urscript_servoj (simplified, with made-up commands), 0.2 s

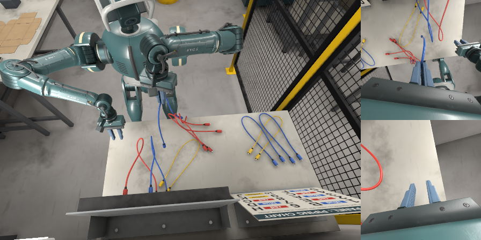R joints 119 32 -127 127 75 -60 97, 407 -122 83, 34 0 -94, -1 -100 0, 28. L joints 130 34 -94 95 123 -103 43, 403 130 361, 6 -2 -100, -37 -93 0, 5. Torso joints 382. Base. Camera 794 185 887, -49 1 -87, 7 100 -2
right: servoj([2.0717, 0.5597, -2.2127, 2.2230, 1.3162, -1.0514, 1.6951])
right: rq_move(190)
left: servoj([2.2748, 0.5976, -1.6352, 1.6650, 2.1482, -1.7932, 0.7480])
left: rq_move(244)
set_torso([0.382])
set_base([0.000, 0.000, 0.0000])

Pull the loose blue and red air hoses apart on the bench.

left: servoj([2.2751, 0.5974, -1.6350, 1.6642, 2.1484, -1.7937, 0.7476])
left: rq_move(255)
set_base([0.000, 0.000, 0.0001])
